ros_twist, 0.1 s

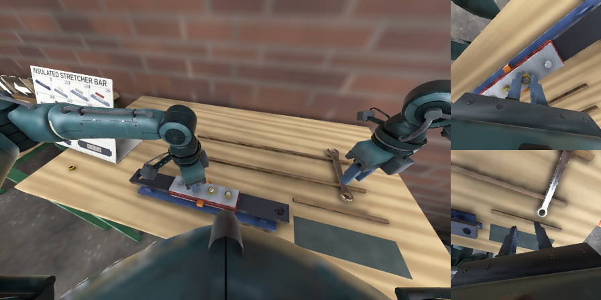R 330 -330 127, 0 0 -100, 26 -97 0, 34. L 339 89 76, 0 0 -100, 91 42 0, 18. Base. Head 0 46. Camera 110 0 457, 70 0 -72, 0 -100 0

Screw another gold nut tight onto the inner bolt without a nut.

right_twist: {linear: {x: 0.000, y: 0.000, z: 0.000}, angular: {x: 0.00, y: 0.00, z: 0.00}}
right_gripper: {position: 0.034}
left_twist: {linear: {x: 0.000, y: 0.000, z: 0.000}, angular: {x: 0.00, y: -0.03, z: -0.21}}
left_gripper: {position: 0.033}
cmd_vel: {linear: {x: 0.000, y: 0.000}, angular: {z: 0.00}}
head: {pan: 0.00, tilt: 0.00}
